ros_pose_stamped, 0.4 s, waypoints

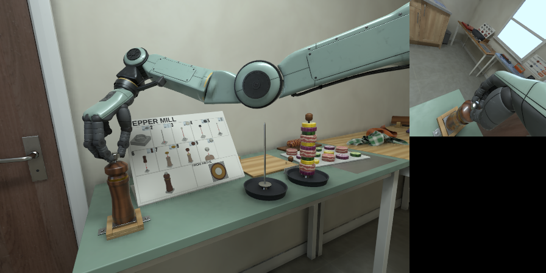R 812 135 203, 0 0 -100, 23 97 0, 13, tips 19 40 148, 30 74 150, 8 71 149, -14 52 68. Base. Camera 404 488 325, 40 -90 -19, -92 -39 -6
pose: {position: {x: 0.8118, y: 0.1348, z: 0.2032}, orientation: {x: -0.115, y: -0.993, z: -0.001, w: 0.001}}
gripper: {position: 0.0134}
thumb: {thumb_x: 0.0194, thumb_y: 0.0397, thumb_z: 0.1477}
index: {index_x: 0.0303, index_y: 0.0739, index_z: 0.1496}
middle: {middle_x: 0.0079, middle_y: 0.0705, middle_z: 0.1489}
ring: {ring_x: -0.0135, ring_y: 0.0521, ring_z: 0.0677}
base: {forward: 0.0000, left: 0.0000, turn_left: 0.000}

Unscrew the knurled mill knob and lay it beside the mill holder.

pose: {position: {x: 0.8115, y: 0.1349, z: 0.1932}, orientation: {x: -0.115, y: -0.993, z: 0.000, w: 0.001}}
gripper: {position: 0.0002}
thumb: {thumb_x: 0.0217, thumb_y: 0.0699, thumb_z: 0.1356}
index: {index_x: 0.0272, index_y: 0.0548, index_z: 0.1425}
middle: {middle_x: 0.0076, middle_y: 0.0587, middle_z: 0.1440}
ring: {ring_x: -0.0135, ring_y: 0.0522, ring_z: 0.0677}
